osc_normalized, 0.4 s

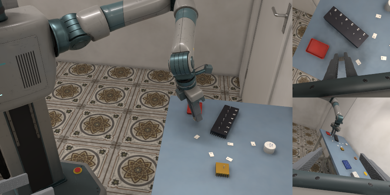R 613 -101 265, -9 97 -23, 88 18 43, 128. L 447 537 48, 7 31 -95, 97 -22 0, 19. Camera 1089 -144 792, -67 46 -58, 57 82 0

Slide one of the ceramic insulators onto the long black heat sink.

[0.004, -0.002, -0.002, 0.000, 0.000, 0.000, -1.00, 0.375, 0.138, 0.004, 0.003, -0.001, 0.179, 1.00]
